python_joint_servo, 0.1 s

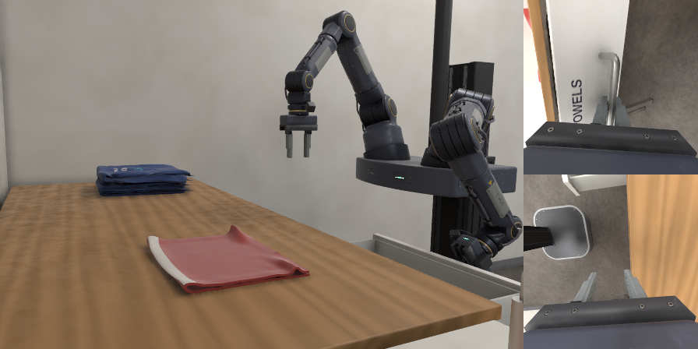R joints -29 37 -14 100 -14 50 -63, 455 -94 982, -1 0 -100, 100 -1 -1, 49. L joints 38 89 -38 115 -39 -98 -94, 299 374 696, 82 -1 -57, -57 -1 -82, 12. Torso joints 569. Base. Camera 1153 1147 1086, -42 -90 -12, -91 42 1
right.servo_j([-0.498, 0.648, -0.245, 1.751, -0.239, 0.877, -1.099])
right.gripper.move(0.049)
left.servo_j([0.667, 1.558, -0.671, 2.013, -0.681, -1.710, -1.640])
left.gripper.move(0.012)
torso.move(0.569)
base.move(0.000, 0.000, 0.000)

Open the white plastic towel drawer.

left.servo_j([0.673, 1.559, -0.682, 2.016, -0.682, -1.716, -1.646])
left.gripper.move(0.000)
